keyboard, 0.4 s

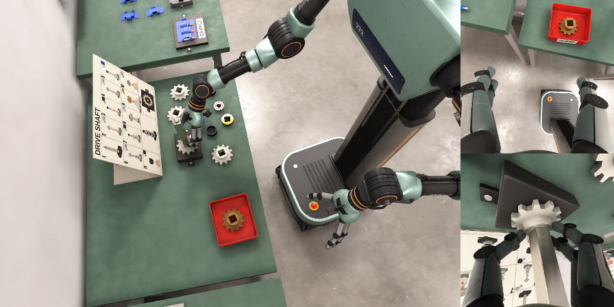R -251 1092 526, -38 78 -49, 67 -14 -73, 35, tips 0 -27 145, 12 30 146, -12 20 145. L 198 952 186, -47 87 -16, -32 0 95, 126, tips 0 75 145, 12 -74 147, -12 -74 147. Base. Camera 1155, -7 92 39, 100 7 0

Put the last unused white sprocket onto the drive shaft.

R> a1 r4 z6 thumb 0 -11 2 index 0 13 2 middle 0 3 0
